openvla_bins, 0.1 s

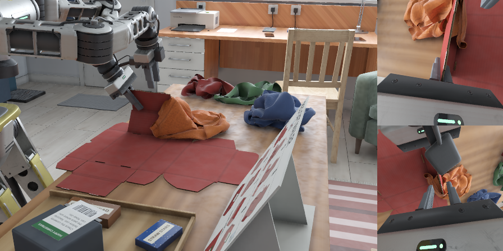R -108 -138 1346, 10 80 59, 33 -59 74, 32. L -161 -67 1427, 59 74 33, -34 60 -73, 2. Base. Camera 534, 1 -93 -35

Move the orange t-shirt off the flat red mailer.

130 139 135 127 127 129 60 128 128 128 128 128 128 0 128 128 128
